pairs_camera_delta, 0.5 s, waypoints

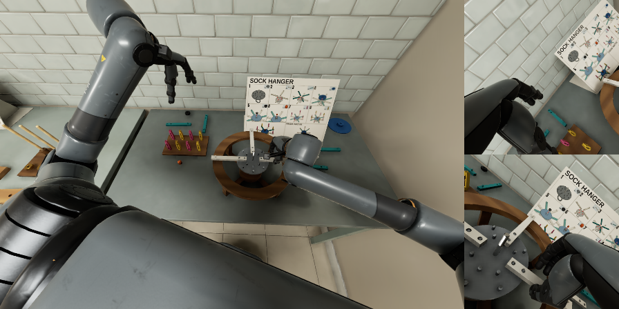R 170 9 625, 0 57 82, 2 -82 57, 26, tips 17 26 123, 25 68 125, 6 68 125, -13 40 66. L -162 -212 504, 0 58 82, -36 76 -54, 96, tips 17 13 122, 29 -106 123, 6 -107 125, -13 -40 67. Base. Camera 1445, 0 -58 -81

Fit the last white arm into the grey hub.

R: position x=+84 y=-54 z=+3 rotation rx=+0.9 ry=+0.3 rz=+0.3 grip=+1 thumb thumb_x=+0 thumb_y=+0 thumb_z=+0 index index_x=+0 index_y=+0 index_z=+0 middle middle_x=+0 middle_y=+0 middle_z=+0 ring ring_x=+0 ring_y=+0 ring_z=+0 | L: position x=+0 y=+0 z=+0 thumb thumb_x=+0 thumb_y=+0 thumb_z=+0 index index_x=+0 index_y=+0 index_z=+0 middle middle_x=+0 middle_y=+0 middle_z=+0 ring ring_x=+0 ring_y=+0 ring_z=+0 | base forward=+0 left=+0 turn_left=+0.0
